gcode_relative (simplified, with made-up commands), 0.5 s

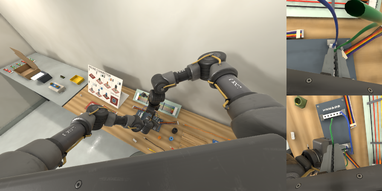R 437 -104 198, 8 12 -99, 83 -56 0, 2. L 416 -160 49, 43 -49 -75, -75 -66 0, 5. Base. Camera 122 -10 830, 59 -8 -80, -14 -99 0

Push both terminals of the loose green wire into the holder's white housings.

T1 G91 G1 X0.1 Y-0.1 Z0.4 A0.0 B0.0 C0.0 S0.0
T2 G91 G1 X-0.1 Y-1.0 Z4.9 A-0.1 B-0.1 C0.2 S0.0
